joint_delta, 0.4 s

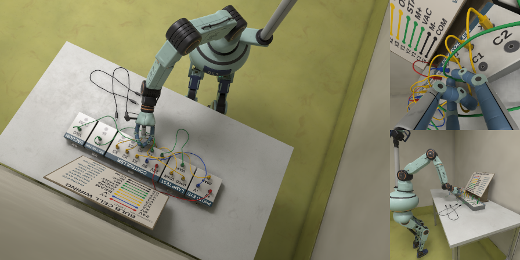R joints 44 45 112 129 54 20, 512 -325 82, 88 -3 -48, -48 3 -88, 16, tips 0 28 101, 9 -5 145, -9 -5 143. Torso joints 269. Base. Camera 889 -211 1531, -31 8 -95, -9 99 11

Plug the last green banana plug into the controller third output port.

R500498500497494505485t500501501i491504498m507509501
